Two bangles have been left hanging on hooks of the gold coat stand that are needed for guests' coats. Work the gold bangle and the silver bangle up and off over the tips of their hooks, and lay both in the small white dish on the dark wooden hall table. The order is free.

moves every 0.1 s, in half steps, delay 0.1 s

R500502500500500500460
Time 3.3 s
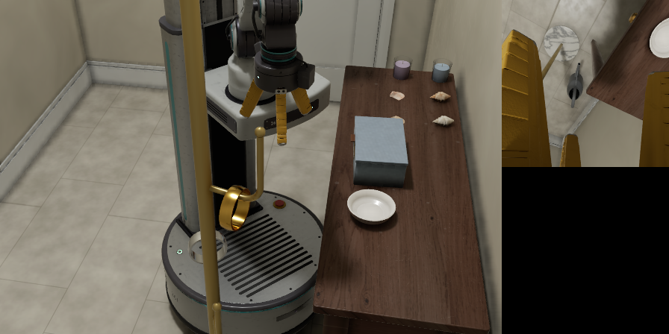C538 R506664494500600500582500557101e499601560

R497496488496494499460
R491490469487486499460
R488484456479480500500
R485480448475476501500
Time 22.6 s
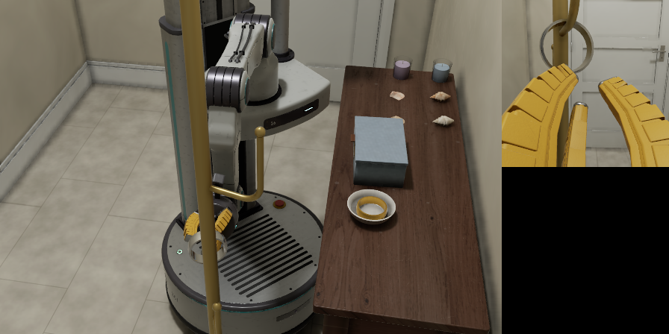C538 R470706455485466407407474525027e480662522

hold
R498494478
R494486458
R495484454
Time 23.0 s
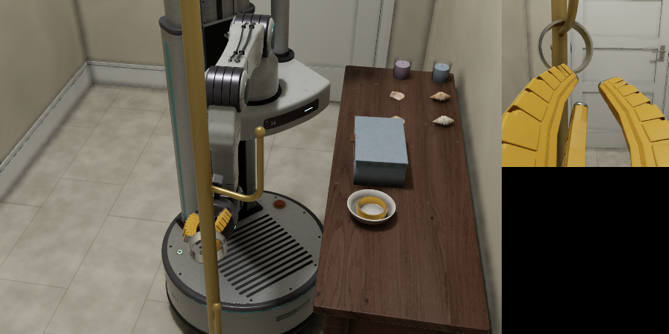C538 R469705454485466407407474525027e480661522

R494488458500500500500
R496490464
R495492468
R496492472
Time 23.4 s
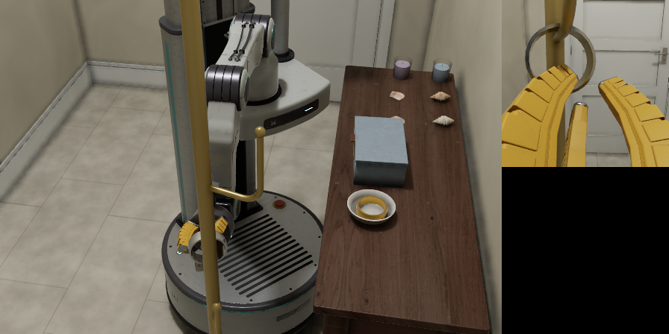C538 R468702444485465407407474525027e480661522

R497492476
R498496486
hold
hold
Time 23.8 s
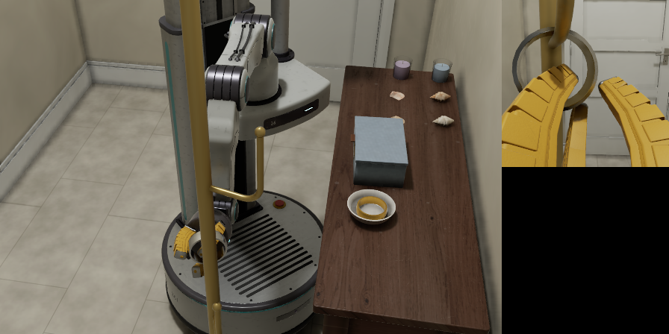C538 R467700439485465407407474525027e480661522

R501502502500500500472
hold
hold
hold
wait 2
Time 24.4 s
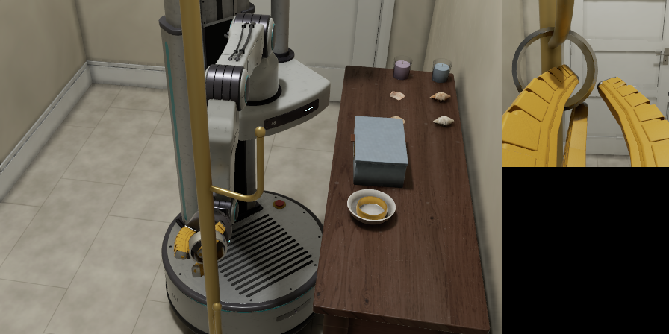C538 R467700439485465407407474525023e480661522

hold
hold
hold
hold
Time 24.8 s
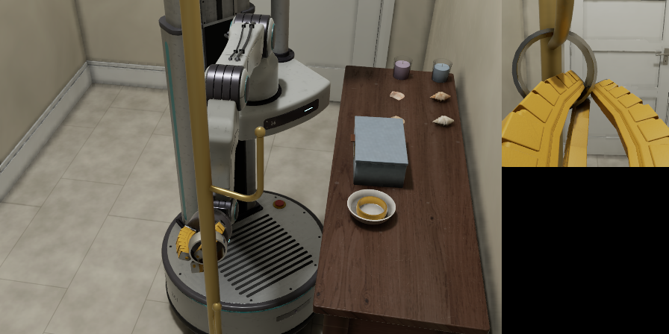C538 R467700439485465407407474525009e480661522

hold
R498498509511502503500
R495490518522504504500
R492484525529504506500
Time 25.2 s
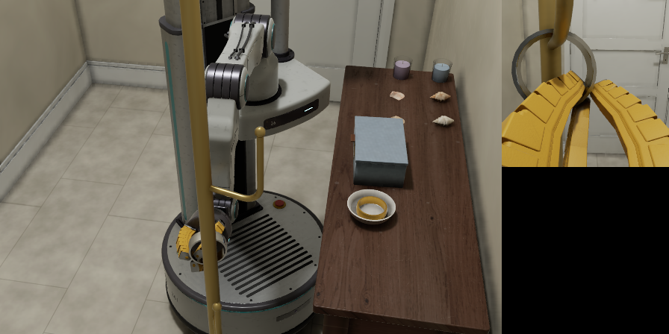C538 R467700440485468406407473524007e480658523

R493484527533504507500
R491484527535504507500
R492486525536504509500
R494486522536502509500
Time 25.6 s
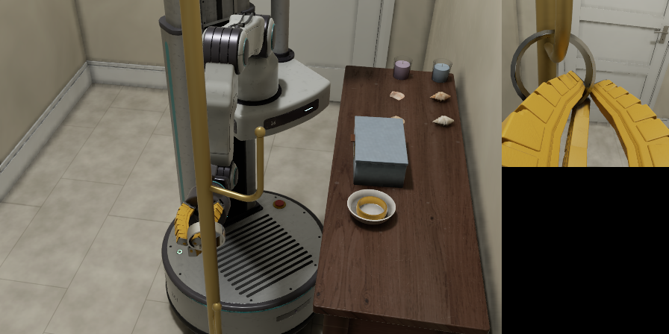C538 R466696446483491402409463519007e480639528

R493488521536502509500
R495488518536500509500
R496488516536498511500
R496488514536498511500
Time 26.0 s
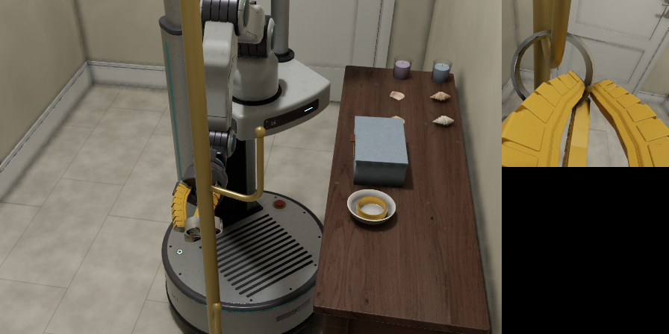C538 R464693450482516403412453509007e481623537

R495486512536496511500
R494484510536496511500
R495484512536494509500
R496482509536492509500
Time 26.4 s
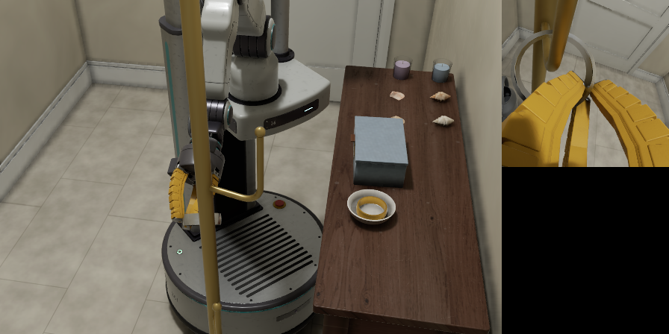C538 R463689453482540410416446492007e482612547

R498478507536492509500
R497470505536490509500
R497462505534488509500
R499452504527490507500
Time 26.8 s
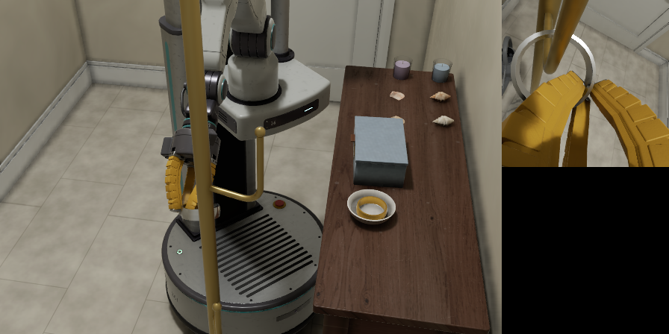C538 R462684455484561423421445473007e483606553

R501444504518492505500
R501442502509494504500
R500438500
R501438502496500501500
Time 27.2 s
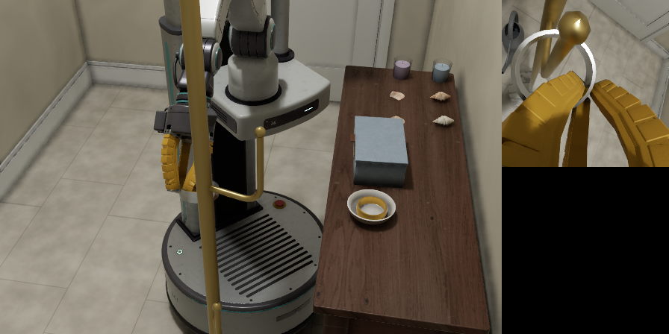C538 R462671455486571431426446460007e484603557

R499436504492502500500
R501438504490502501500
R502436499487502499500
R505440496487502499500
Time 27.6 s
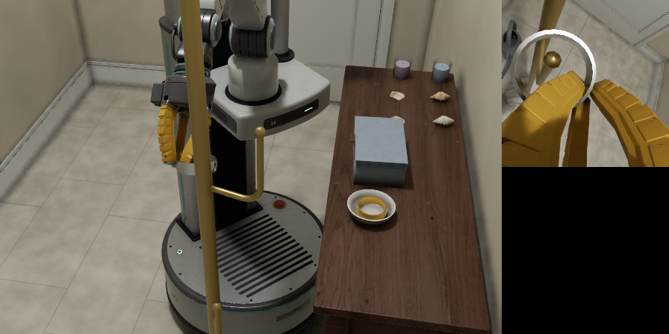C538 R462657456485568428426444463007e485599563

R507448494489502499500
R505468495
R501490498498500499500
R500502500498500501500
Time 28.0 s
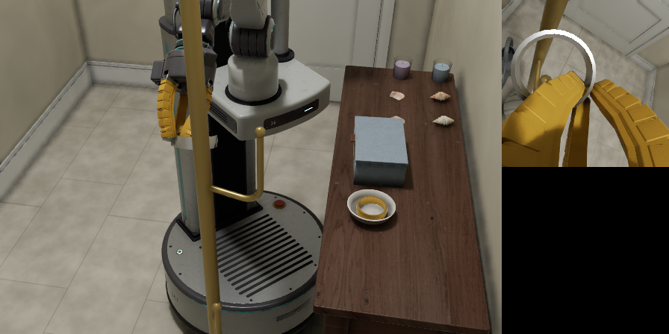C538 R463645455484563424425442468007e486597566

hold
hold
R530512519505492503500
R563522538508484506500
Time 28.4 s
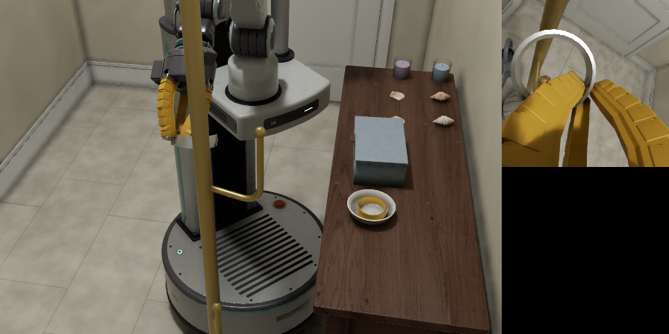C538 R463645455484562423425442468007e486597566

R579528551508478508500
R585536551511476509500
R588544548513474509500
R587550544513474509500
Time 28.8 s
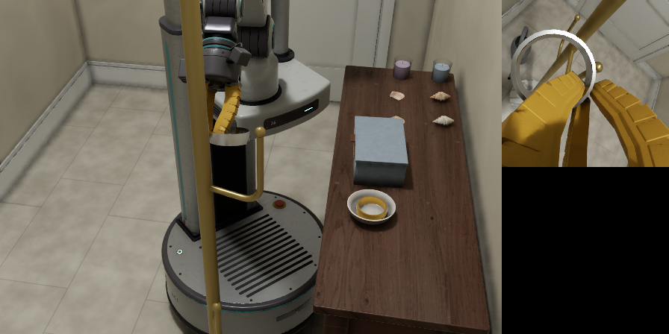C538 R478651465492566425435440454007e490593574

R587554544511472509500
R587554542511472509500
R584556541511472509500
R584558541509472510500
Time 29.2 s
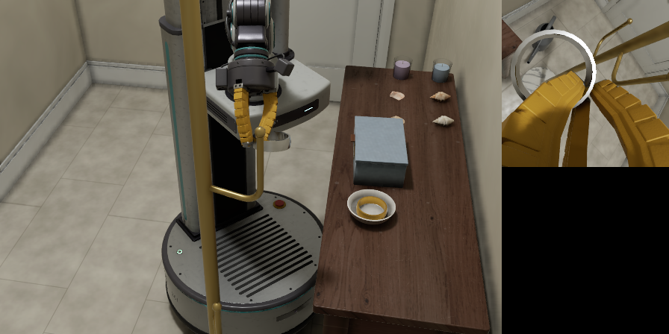C538 R496662475501572431451440437007e494592578

R586560540509470510500
R586560540509470510500
R584560541509470510500
R584562541509470510500
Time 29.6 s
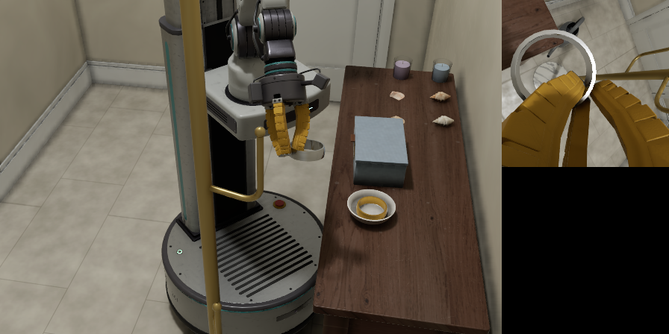C538 R514675483510577437471442424007e498592577

R584562539509468510500
R582562539509468510500
R582564539507468510500
R582566539507468510500
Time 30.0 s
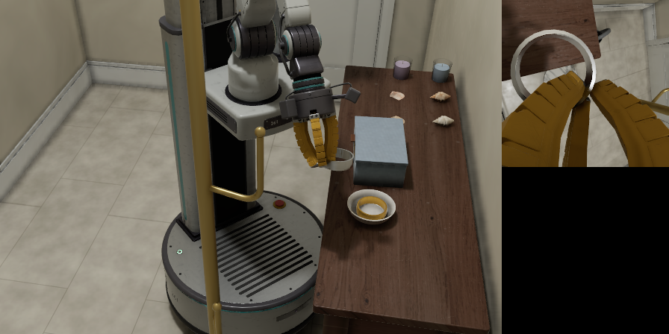C538 R531688492518582445495445416007e504594572

R580566540507468510500
R578568540507468510500
R573572538507468510500
R567574533506468513500
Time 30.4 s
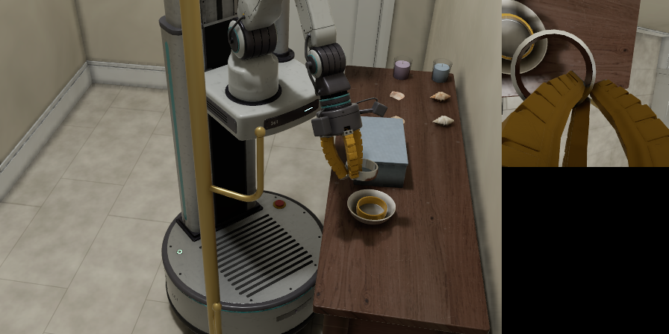C538 R547702500523586455520451415007e514600566

R549570526505474511500
R530560517505482509500
R513536509
hold
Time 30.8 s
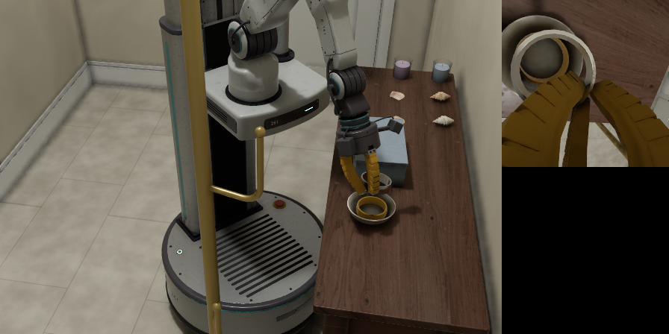C538 R558717505523590463540457419007e523607559

R501502502500500500500
hold
R499504498
R498518499502504499500
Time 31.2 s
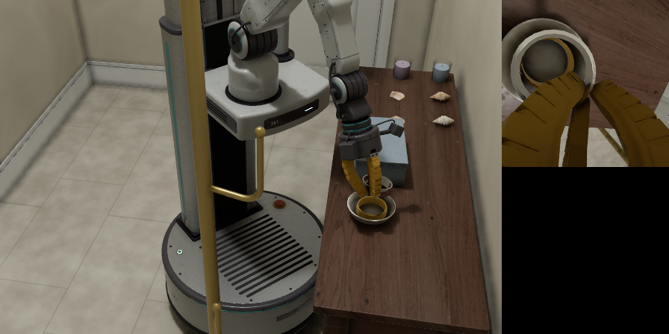C538 R558718506523590464541457420007e524608558

R498532499504506499500
R498534499
R498530501502502499500
R500526500
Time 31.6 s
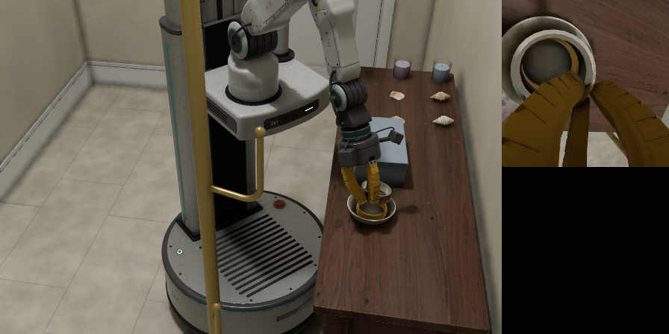C538 R558724505523591465539458418007e526611555

R500524500500502500500
R500520500
R500516500
R500510500500500500500
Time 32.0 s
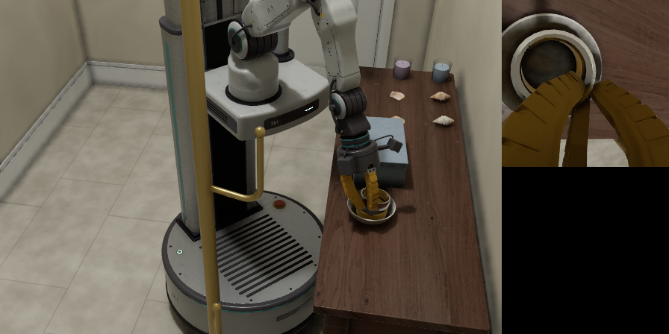C538 R558729505523591465538459417007e527615553

hold
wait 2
R498502499500500500513
hold
R500502500
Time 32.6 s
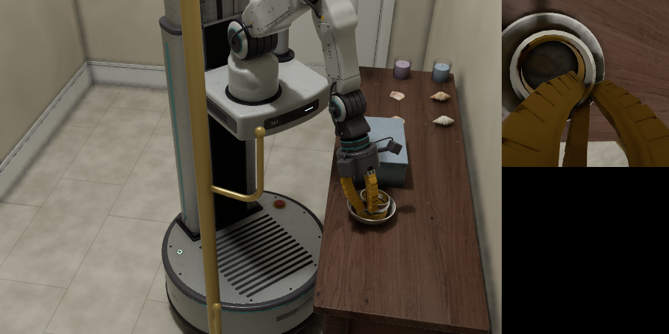C538 R558730505523591465538459417007e528615552

R500502500
hold
hold
R498498501
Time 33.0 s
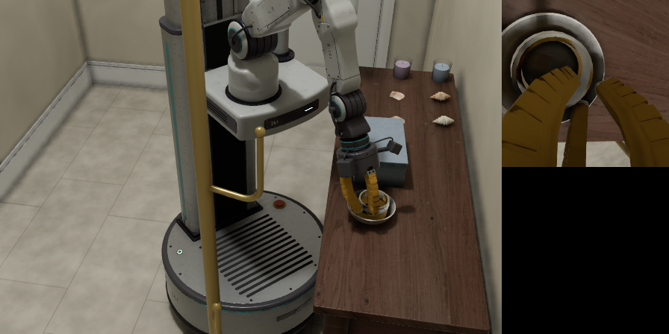C538 R558730505523591465538459417020e528615552

R499490502
R497480503
R495468505
R494456508
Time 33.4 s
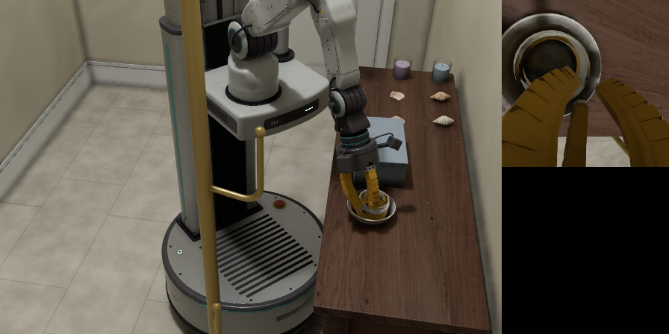C538 R558726506523591465538459417020e527613554

R493446510
R488444518500500500540
R480442533500500500540
R473442543500500500540
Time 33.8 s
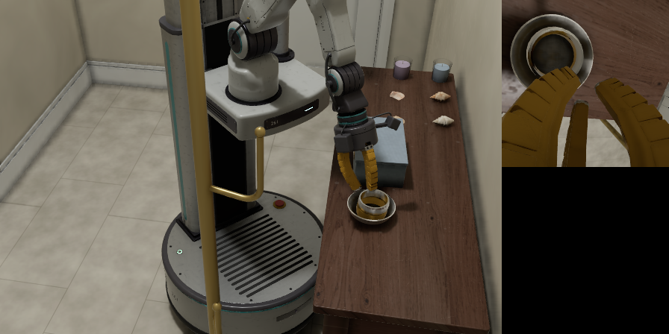C538 R556714509523591465538458417021e522605561

R469442544500500500540
R469442544502500501540
R471442544502500501540
R475450538500500500540
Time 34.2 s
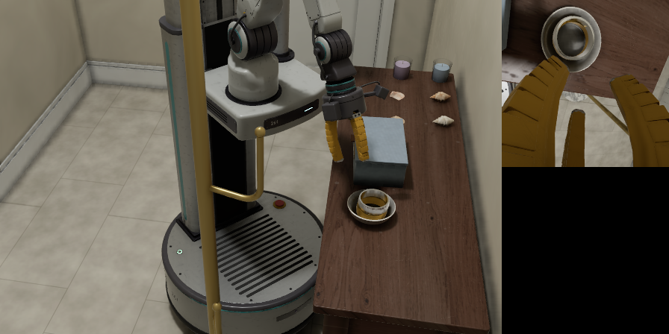C538 R549700519523591465538459417054e513595575

R480462531500500500540
R486476518500500500534
R494490508
hold
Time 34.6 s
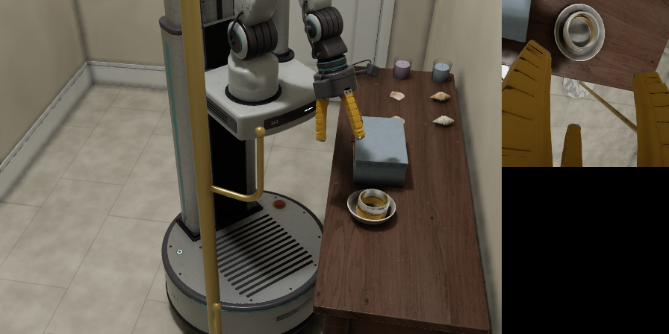C538 R545692525523591464538458417088e506590586

hold
hold
hold
hold
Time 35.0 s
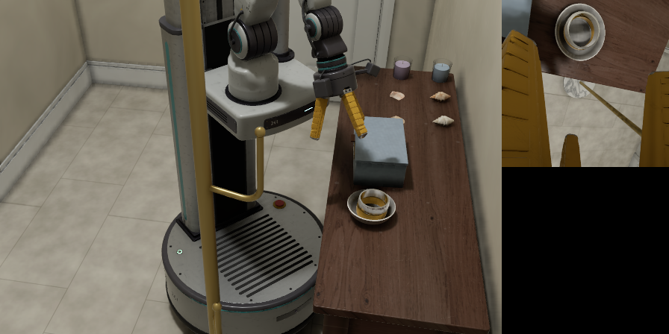C538 R545692526523591465538458417101e506590586

hold
hold
hold
hold
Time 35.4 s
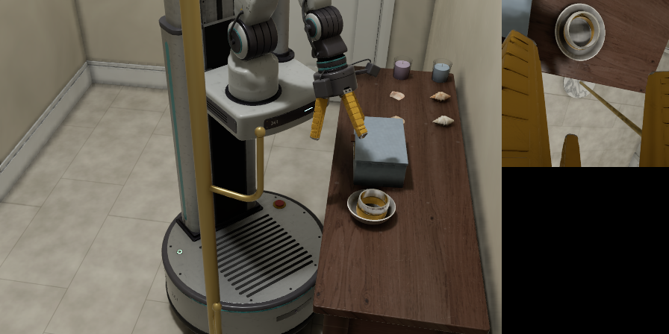C538 R545692525523591465538458417101e506590586

hold
hold
hold
hold
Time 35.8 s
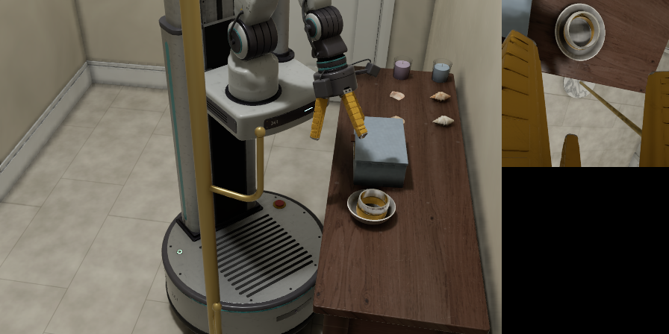C538 R545692525523591465538458417101e506590586

done
